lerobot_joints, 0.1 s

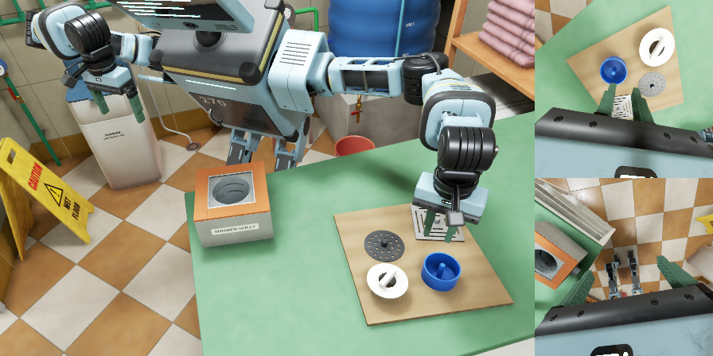R joints 155 29 -89 103 -57 99 -103, 420 -101 266, 0 0 -100, 0 -100 0, 110. L joints 4 105 31 68 101 -98 -19, 429 672 157, 0 0 -100, -8 -100 0, 28. Torso joints 347. Base. Camera 986 644 784, -63 -38 -68, -44 89 -10
{"right_j1.pos": 154.7, "right_j2.pos": 29.2, "right_j3.pos": -89.1, "right_j4.pos": 103.3, "right_j5.pos": -57.3, "right_j6.pos": 99.3, "right_j7.pos": -102.7, "right_grip.pos": 100, "left_j1.pos": 4.4, "left_j2.pos": 104.7, "left_j3.pos": 31.2, "left_j4.pos": 67.9, "left_j5.pos": 101.1, "left_j6.pos": -98.2, "left_j7.pos": -18.6, "left_grip.pos": 25, "t1.pos": 347.1, "forward.pos": 0.0, "left.pos": 0.0, "turn_left.pos": 0.0}

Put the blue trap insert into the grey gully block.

{"right_j1.pos": 154.7, "right_j2.pos": 29.2, "right_j3.pos": -89.1, "right_j4.pos": 103.3, "right_j5.pos": -57.3, "right_j6.pos": 99.4, "right_j7.pos": -102.8, "right_grip.pos": 100, "left_j1.pos": 1.5, "left_j2.pos": 102.7, "left_j3.pos": 29.9, "left_j4.pos": 66.1, "left_j5.pos": 100.0, "left_j6.pos": -93.5, "left_j7.pos": -22.2, "left_grip.pos": 25, "t1.pos": 347.1, "forward.pos": 0.0, "left.pos": 0.0, "turn_left.pos": 0.0}
